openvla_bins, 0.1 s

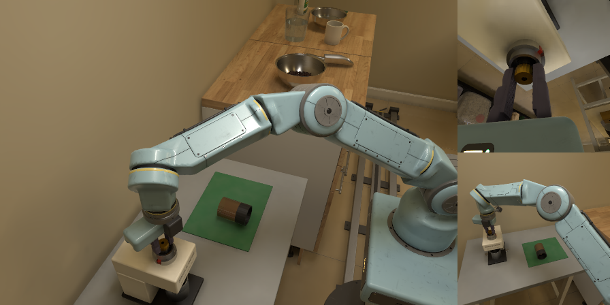R -129 182 725, 0 76 65, 69 -46 55, 22. Base. Camera 813, 0 -76 -65

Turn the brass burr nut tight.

128 128 128 128 129 130 0 128 128 128
